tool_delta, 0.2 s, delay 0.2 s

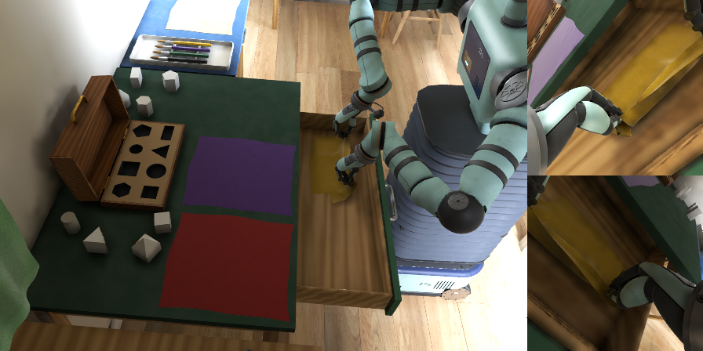R 312 974 1012, 27 96 -2, -96 27 5, 0, tips 15 42 101, 18 53 105, 5 49 104. L 295 975 824, 27 96 -1, 96 -27 -6, 0, tips 12 -42 100, 19 -44 106, 3 -40 107. Base. Camera 1728, 4 76 65, 100 -5 0

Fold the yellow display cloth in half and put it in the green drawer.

R499481522506499501500t504531477i498475488m499489495 L499519523494499500500t506472479i495531481m503517489 B500500500
